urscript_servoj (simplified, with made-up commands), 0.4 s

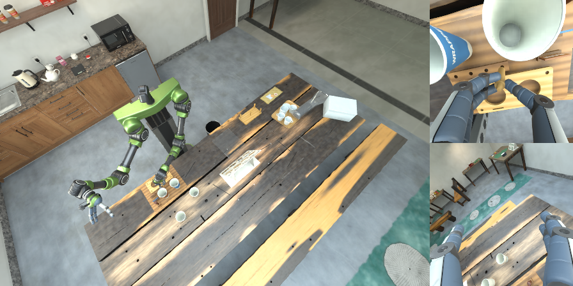R joints 58 72 88 78 -95 107, 579 -658 749, 84 -20 -51, -42 -83 -37, 126, tips 0 -75 146, 12 74 147, -12 74 147. L joints -60 33 68 29 -72 130, 359 -354 127, 3 -1 -100, -29 -96 0, 6, tips 0 12 144, 12 -9 146, -12 -11 147. Torso joints 655. Base. Camera 1108 -143 1850, -39 24 -89, 63 78 -6
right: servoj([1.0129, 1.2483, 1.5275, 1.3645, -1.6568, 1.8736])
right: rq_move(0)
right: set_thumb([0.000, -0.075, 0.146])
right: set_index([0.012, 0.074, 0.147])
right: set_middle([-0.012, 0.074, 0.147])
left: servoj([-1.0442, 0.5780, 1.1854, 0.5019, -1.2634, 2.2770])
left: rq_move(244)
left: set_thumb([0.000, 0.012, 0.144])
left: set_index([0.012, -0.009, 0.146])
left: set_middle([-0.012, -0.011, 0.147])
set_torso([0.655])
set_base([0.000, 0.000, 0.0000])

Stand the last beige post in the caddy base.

right: servoj([1.0122, 1.2485, 1.5278, 1.3636, -1.6569, 1.8743])
left: servoj([-0.9714, 0.4004, 1.8319, 0.4758, -1.7138, 2.0198])
left: rq_move(255)
left: set_thumb([0.000, -0.007, 0.134])
left: set_index([0.012, 0.006, 0.138])
left: set_middle([-0.012, 0.007, 0.138])
set_base([0.000, 0.000, 0.0001])
